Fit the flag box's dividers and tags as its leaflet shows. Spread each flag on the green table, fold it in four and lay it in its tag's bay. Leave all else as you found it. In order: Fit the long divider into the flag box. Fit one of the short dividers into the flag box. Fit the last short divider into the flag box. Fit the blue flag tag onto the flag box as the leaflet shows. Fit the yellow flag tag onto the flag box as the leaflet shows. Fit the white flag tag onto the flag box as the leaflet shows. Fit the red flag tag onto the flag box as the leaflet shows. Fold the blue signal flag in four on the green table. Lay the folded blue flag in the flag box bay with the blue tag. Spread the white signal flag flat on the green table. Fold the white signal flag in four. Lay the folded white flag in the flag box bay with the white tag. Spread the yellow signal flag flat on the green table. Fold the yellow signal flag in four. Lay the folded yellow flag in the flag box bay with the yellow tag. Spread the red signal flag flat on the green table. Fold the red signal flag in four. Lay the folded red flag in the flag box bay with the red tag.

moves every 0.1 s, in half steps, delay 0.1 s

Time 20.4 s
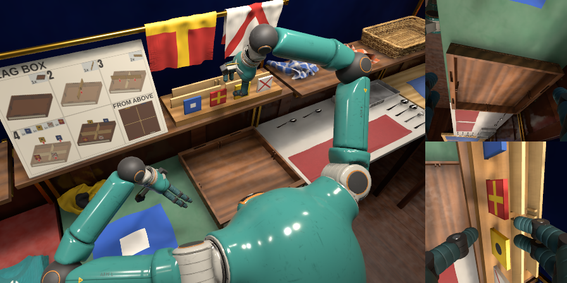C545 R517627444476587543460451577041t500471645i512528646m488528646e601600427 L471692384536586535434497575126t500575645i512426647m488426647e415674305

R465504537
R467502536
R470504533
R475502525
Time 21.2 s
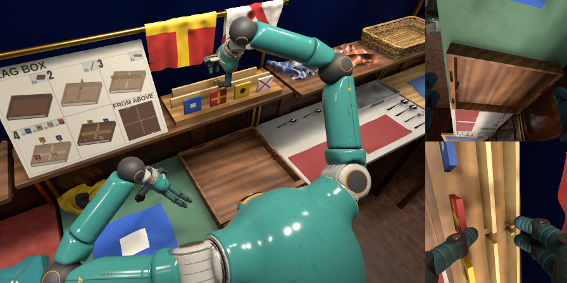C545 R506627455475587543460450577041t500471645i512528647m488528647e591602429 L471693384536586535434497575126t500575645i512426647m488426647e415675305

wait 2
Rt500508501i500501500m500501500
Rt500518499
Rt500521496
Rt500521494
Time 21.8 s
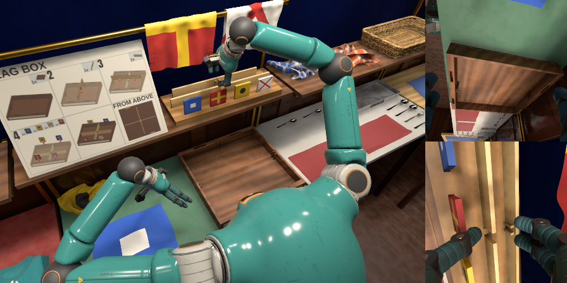C545 R506627455475587543460450577026t500486644i512529647m488529647e591602429 L471693384536586535434497575126t500575645i512426647m488426647e415675305

Rt500518493
hold
hold
Rt500503499
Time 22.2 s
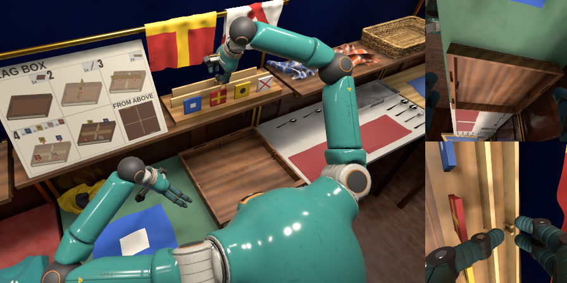C545 R506627455475587543460450577008t500504637i512529647m488529647e591602429 L471693384536586535434497575126t500575645i512426647m488426647e415675305

hold
hold
Ri500507500m500507500
hold
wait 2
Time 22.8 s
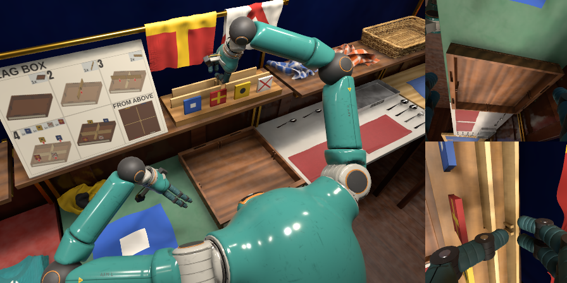C545 R506627455475587543460450577014t500505637i512535647m488535647e591602429 L471693384536586535434497575126t500575645i512426647m488426647e415675305

hold
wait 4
R496506506499500498500
R492512514497500497500
R489518521492500497500
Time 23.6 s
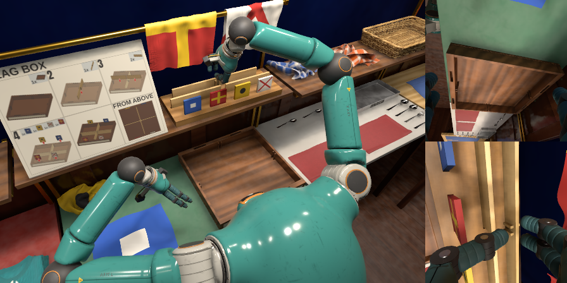C545 R506629457476587542459452577014t500505637i512536647m488536647e590603429 L471693383536586535434497575126t500575645i512426647m488426647e415675305

R485522527492500495500
R484524530492500495500
R484522530492500495500
R486522529492498495500
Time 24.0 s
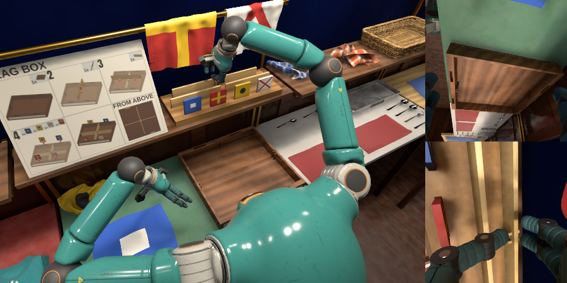C545 R502634463480591536457459581014t500505637i512536647m488536647e584606431 L471693384536586535434497575126t500575645i512426647m488426647e415675305

R485524527492498495500
R485526527492500497500
R484524525492500497500
R488520520494500496500
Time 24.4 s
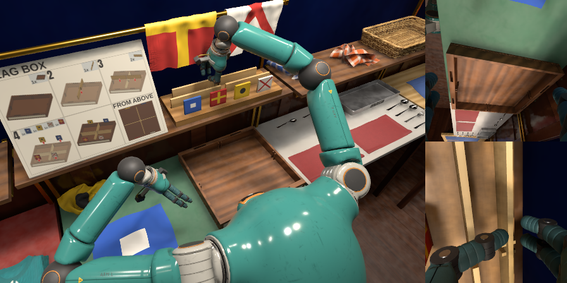C545 R499639468483594530456466583014t500505637i512536647m488536647e577610432 L471693384536586535434497575126t500575645i512426647m488426647e415674305

R492514514
R497506508
R499502503500500500500
R500500500
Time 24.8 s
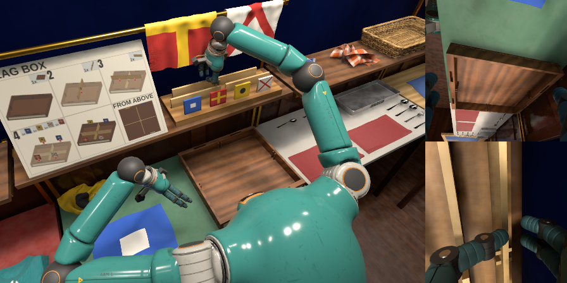C545 R498641470484595528455467583014t500505637i512536647m488536647e575611432 L471693384536586535434497575126t500575645i512426647m488426647e415674305

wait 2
R501502497
R503504497e509492496
R503508497e506494500
R503508497
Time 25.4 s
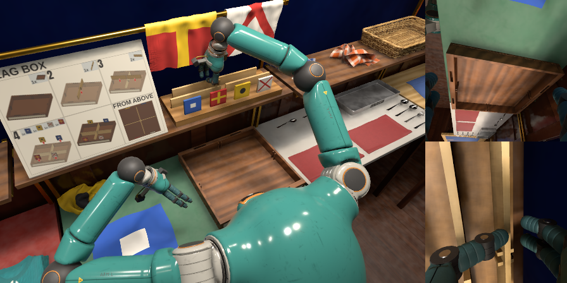C545 R499642469484594529455467583014t500505637i512536647m488536647e576610432 L471693384536586535434497575126t500575645i512426647m488426647e415675305

R501510497
R499512498
R500512500
R500512500
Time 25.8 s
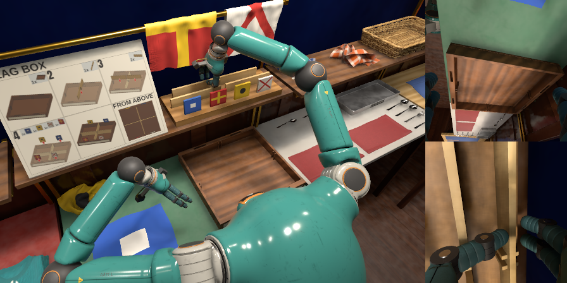C545 R499644469484594529455467583014t500505637i512536647m488536647e577611433 L471693384536586535434497575126t500575645i512426647m488426647e415675305

R500510500
R500508500
R500500500t500498502
Rt500495504
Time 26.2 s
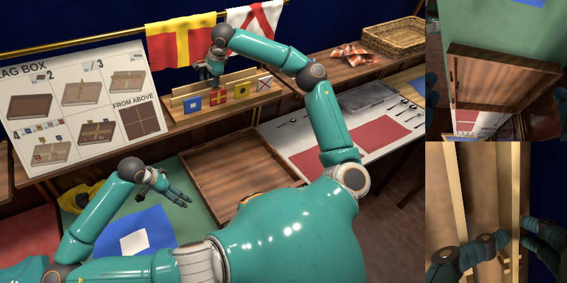C545 R499645469484595528455467583013t500506637i512536647m488536647e577611433 L471693383536586535434497575126t500575645i512426647m488426647e415675305

Rt500492506
Rt500491506
Rt500492504
Rt500495502
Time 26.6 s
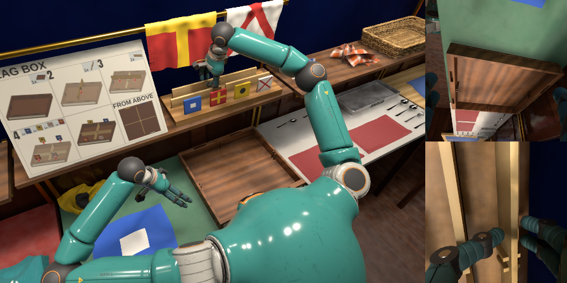C545 R499644469484595528455467583020t500499642i512536647m488536647e577611433 L471693384536586535434497575126t500575645i512426647m488426647e415675305

Rt500499499
hold
Rt500492504
Rt500488507
Rt500487507
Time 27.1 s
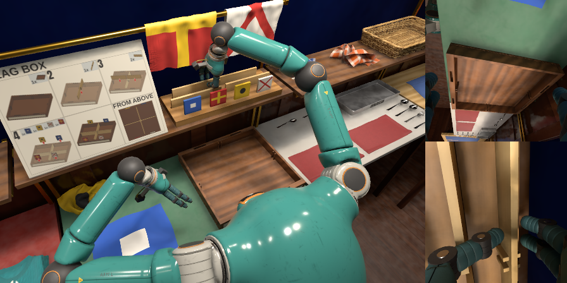C545 R499644469484595528455467583021t500498642i512536647m488536647e577611433 L471693384536586535434497575126t500575645i512426647m488426647e415675305

R502506499t500488506
Rt500491503
Rt500495501
Rt500499498
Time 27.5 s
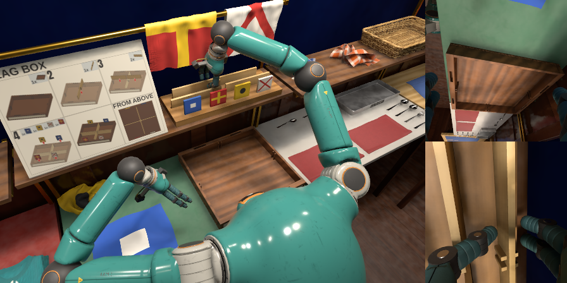C545 R499644469484595528455468583025t500494646i512536647m488536647e577611433 L471693384536586535434497575126t500575645i512426647m488426647e415675305

Rt500501495
Rt500502495
hold
Rt500498501
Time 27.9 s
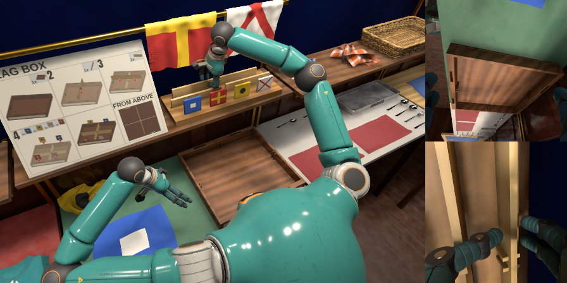C545 R499644469484595528455468583019t500500639i512536647m488536647e577611433 L471693384536586535434497575126t500575645i512426647m488426647e415675305

Rt500495505
R500504500500500500500t500496507
Rt500497506
Rt500496506
Rt500495504
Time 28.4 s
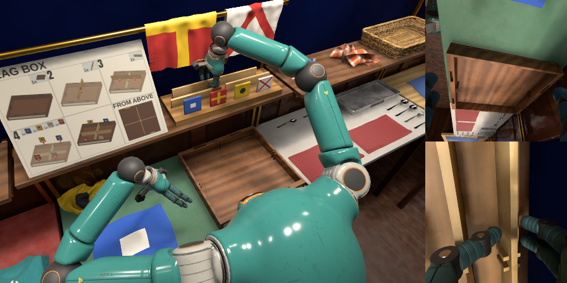C545 R499644469484595528455468583021t500497645i512536647m488536647e577611433 L471692383536586535434497575126t500575645i512426647m488426647e415675305

R500506504t500495501
R498506505499500498500t500496497
R498506505497500499500t500492498
R498506505497500499500t500492497
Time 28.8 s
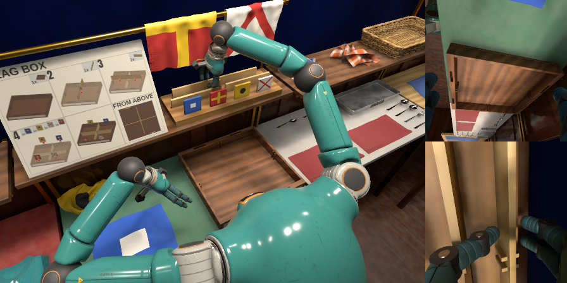C545 R498644470485595527455469584024t500495644i512536647m488536647e576612433 L471693384536586535434497575126t500575645i512426647m488426647e415675305

R498506505t500496496
R501502497t500500497
Rt500505500
hold
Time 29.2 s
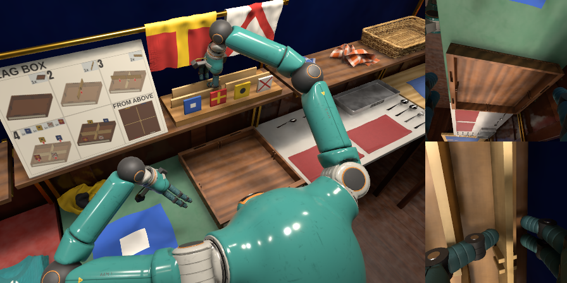C545 R498644470485595526455470584023t500496639i512536647m488536647e575612432 L471693384536586535434497575126t500575645i512426647m488426647e415675305

hold
Rt500502500
hold
R501502502
R501504502t500501500
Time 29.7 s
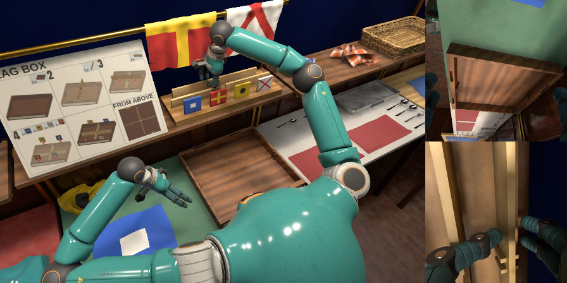C545 R498645470485595526455470584020t500499640i512536647m488536647e575612433 L471692384536586535434497575126t500575645i512426647m488426647e415675305

R497504503
R496504506499500498500
R496504506
hold
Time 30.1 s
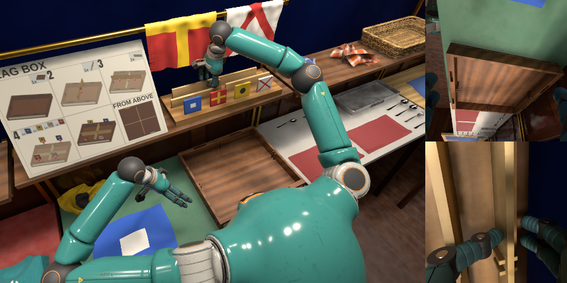C545 R498645471486596526455470584019t500500640i512536647m488536647e574613432 L471693384536586535434497575126t500575645i512426647m488426647e415675305

hold
Rt500500499i500497500m500497500
Rt500501499i500488501m500488501
Rt500502499i500490502m500490502
Rt500502500i500490502m500490502
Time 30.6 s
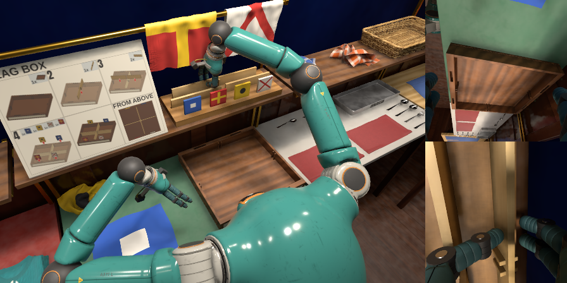C545 R498645471486595526455470584013t500500640i512530647m488530647e574613432 L471692384536586535434497575126t500575645i512426647m488426647e415675305

Ri500488500m500488500
Ri500487499m500487499
Ri500486498m500486498
Ri500485497m500486497
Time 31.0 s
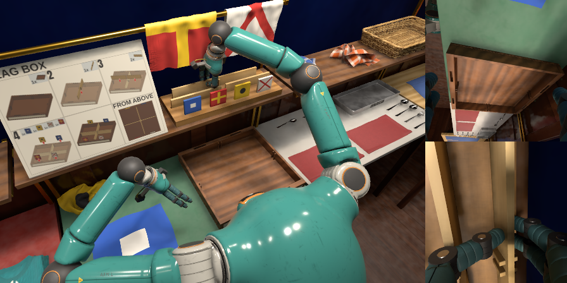C545 R498645471486595526455470584003t500500641i512520649m488519649e574612432 L471692384536586535434497575126t500575645i512426647m488426647e415674305

Ri500486496m500486496
Rt500504499
Rt500506498
Rt500508497
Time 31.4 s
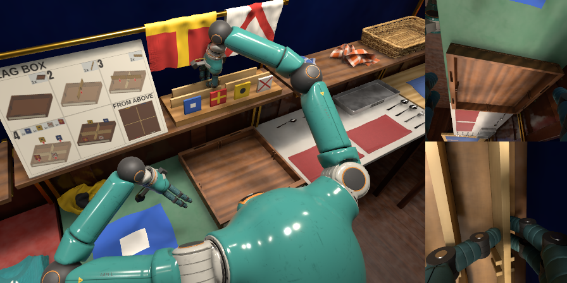C545 R498645471485595526455470584002t500498642i512517649m488516649e574612432 L471693384536586535434497575126t500575645i512426647m488426647e415675305

Rt500512494i500485496m500484496
Rt500517489i500481492m500481492
Rt500516490
hold
hold
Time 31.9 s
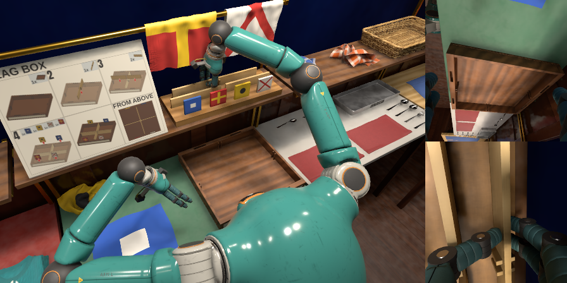C545 R498645471485595526455470584000t500499641i512517649m488517649e574612432 L471693384536586535434497575126t500575645i512426647m488426647e415675305

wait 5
R502500499
R502496499
R502492499
R499486498
R499484498
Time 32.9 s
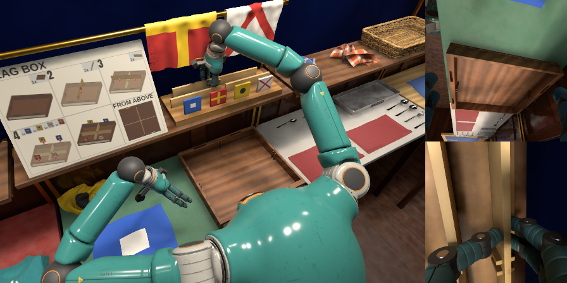C545 R498644471486595526455470584001t500499641i512517649m488517649e573612432 L471692384536586535434497575126t500575645i512426647m488426647e415675305

R499484498
R501484497
R501486497
R502490499
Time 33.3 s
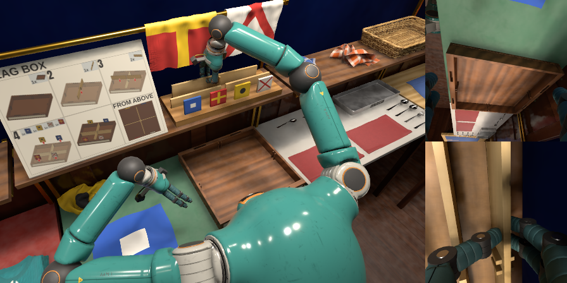C545 R498641471486595526455470584001t500499641i512517649m488517649e572611431 L471692384536586535434497575126t500575645i512426647m488426647e415674305

R502492499
hold
hold
hold
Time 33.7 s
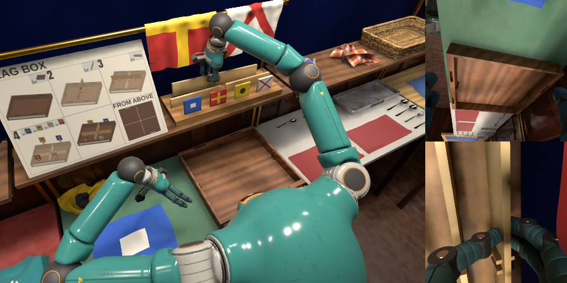C545 R498640471486595526455470584001t500499641i512517649m488517649e572611431 L471693384536586535434497575126t500575645i512426647m488426647e415675305

R501490497
R502478495
R506468487
R509464484
R514462480
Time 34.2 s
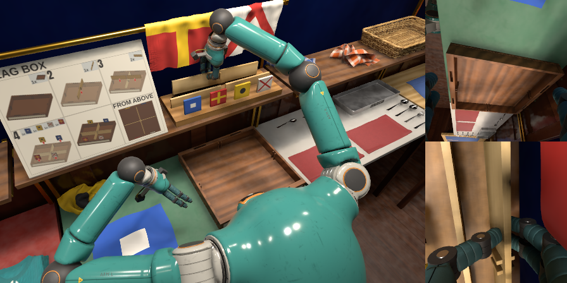C545 R499635469486595526455470584000t500499641i512517649m488517649e572608429 L471692384536586535434497575126t500575645i512426647m488426647e415675305

R516464475
R516466470
R519470467503500501500
R523476465505500502500e543480496
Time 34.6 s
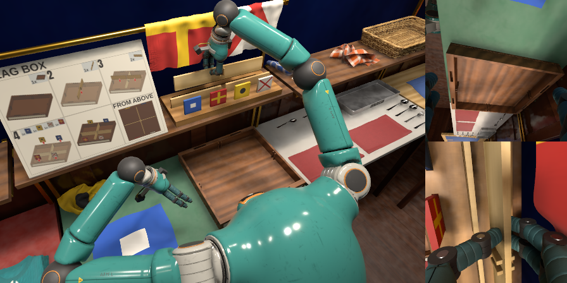C545 R502627463485595526455470584000t500499641i512517649m488517649e576604427 L471693384536586535434497575126t500575645i512426647m488426647e415675305

R525480465508500503500e548480496
R524482463508500503500e545482495
R526486462506500504500
R529488463506500504500
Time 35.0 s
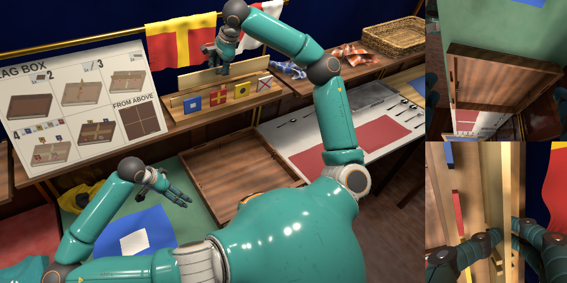C545 R507623456483593532456464582000t500499641i512517649m488517649e586601427 L471693384536586535434497575126t500575645i512426647m488426647e415675305

R529494463505500502500
R529500463505500502500
R531502462
R531502462503500503500
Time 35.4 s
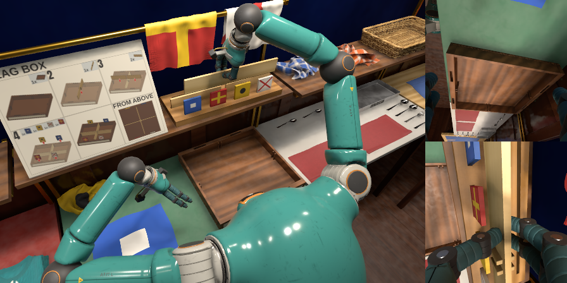C545 R514622448480591536457459580000t500499641i512517649m488517649e595600427 L471693384536586535434497575126t500575645i512426647m488426647e415675305

R531500462505500502500
R527500466e535492491
R524502469503500501500
R520502475503500501500
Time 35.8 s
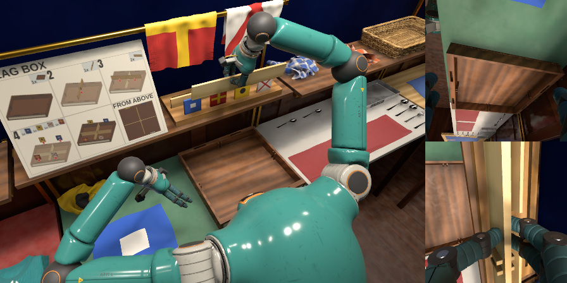C545 R520622440479590539458456579000t500499641i512517649m488517649e602598425 L471693384536586535434497575126t500575645i512426647m488426647e415675305

R514500482
R509498490
R503500497
hold
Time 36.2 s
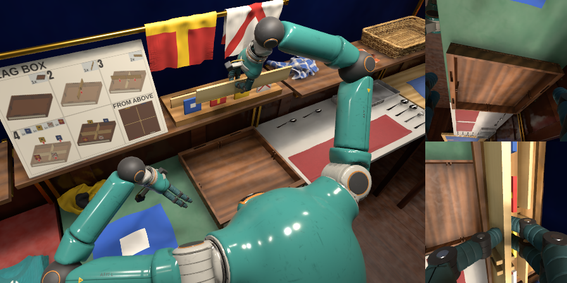C545 R523622437478589540458455579000t500499641i512517649m488517649e604598425 L471693384536586535434497575126t500575645i512426647m488426647e415675305

hold
R505514492
R512530482497500499500
R520542475495500498500
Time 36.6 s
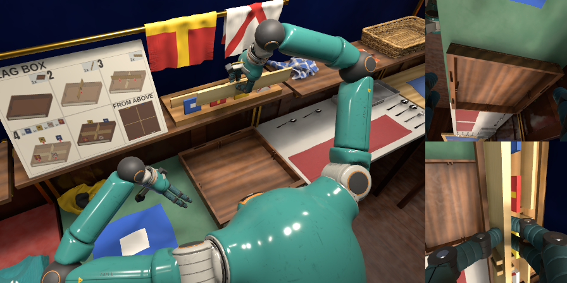C545 R524626435478590539458455579000t500499641i512517649m488517649e606599426 L471693384536586535434497575126t500575645i512426647m488426647e415675305

R525550471494500496500
R526558468494500496500
R528562468494500496500
R525564471492498497500e526514505
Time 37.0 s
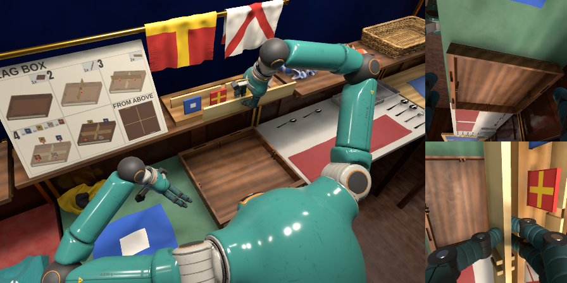C545 R529638429481591535457460581000t500499641i512517649m488517649e611602428 L471693384536586535434497575126t500575645i512426647m488426647e415675305

R519568478492498497500e522514507
R514570486494498496500
R512574491496496495500
R509576496495494498500
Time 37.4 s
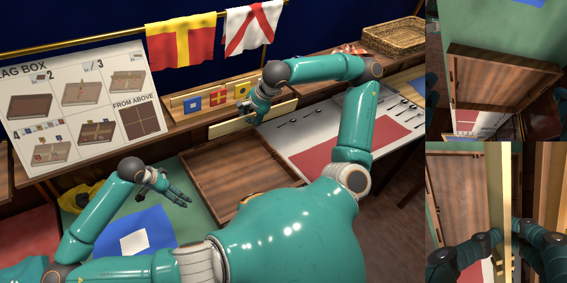C545 R533653425482593531454464581000t500499641i512517649m488517649e614606430 L471693384536586535434497575126t500575645i512426647m488426647e415675305

R507576497495496498500
R507576497497496497500
R507576497497494497500
R507572497495494498500e505522513
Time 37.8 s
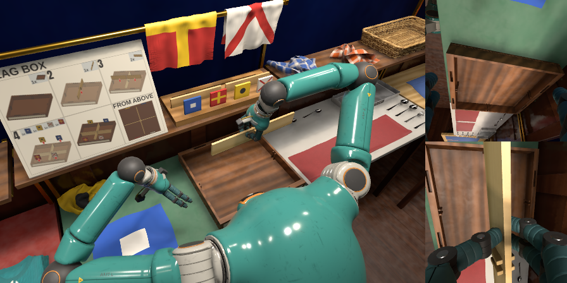C545 R535670424483595527450468580000t500499641i512517649m488517649e615613434 L471693384536586535434497575126t500575645i512426647m488426647e415675305

R508570499497494497500
R506560500497490499500
R505550502497484499500
R507538506499478498500
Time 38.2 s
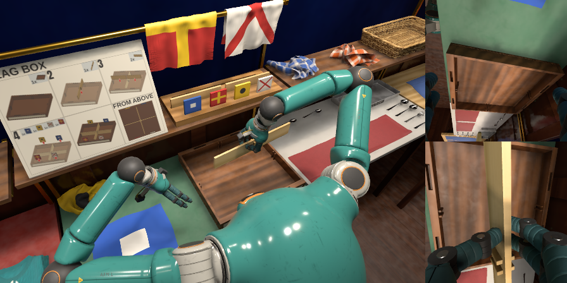C545 R536683424482596524443470577000t500499641i512517649m488517649e616618437 L471693384536586535434497575126t500575645i512426647m488426647e415675305

R505530509500476500500
R504526509500474500500
R506524510500474500500
R504524511500474500500
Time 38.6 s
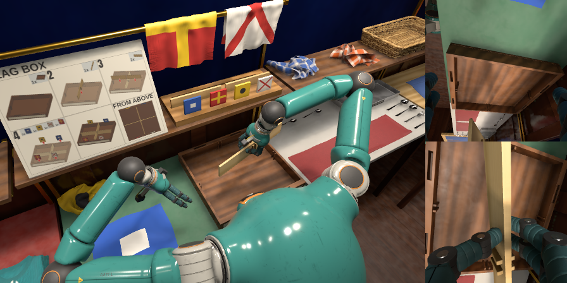C545 R537690426478596519430471565000t500499641i512517649m488517649e620623438 L471692384536586535434497575126t500575645i512426647m488426647e415675305

R504524511500474500500
R504524511502472499500
R504524509503472501500
R504524509501474502500e518510495
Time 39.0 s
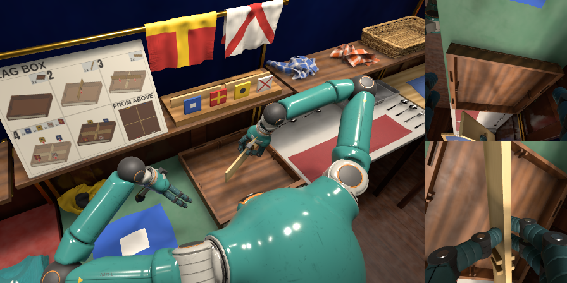C545 R538695428475596515418471549000t500499641i512517649m488517649e624627438 L471693384536586535434497575126t500575645i512426647m488426647e415675305

R504522511500474500500
R504522511500474500500
R504524509500474500500
R504524511502474499500
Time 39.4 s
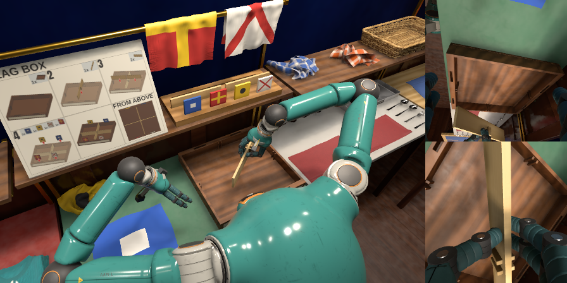C545 R539700430472596509410471532000t500499641i512517649m488517649e627630438 L471693384536586535434497575126t500575645i512426647m488426647e415675305

R504522511502474499500
R504522511500474500500
R506522510501474502500
R506522510501474502500
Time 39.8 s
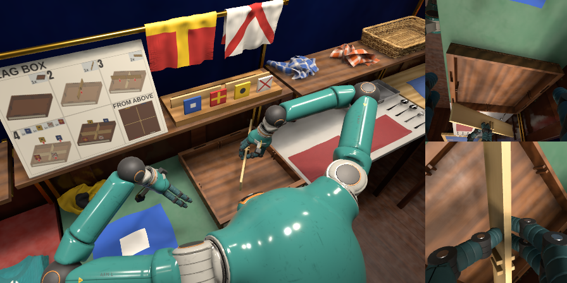C545 R540705432471596504405471514000t500499641i512517649m488517649e630633438 L471693384536586535434497575126t500575645i512426647m488426647e415675305

R504520511502472499500
R504520511502472499500
R504520511500474500500
R504522511500474500500
